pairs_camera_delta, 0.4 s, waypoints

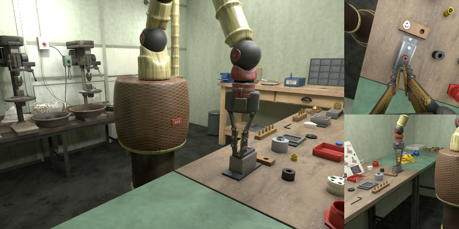R 205 105 701, 0 97 23, 92 9 -39, 9. Base. Camera 1174, -1 -97 -23

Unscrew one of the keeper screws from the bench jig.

position x=+0 y=+1 z=-1 rotation rx=-0.3 ry=-1.5 rz=-0.5 grip=+15 | base forward=+0 left=+0 turn_left=+0.0
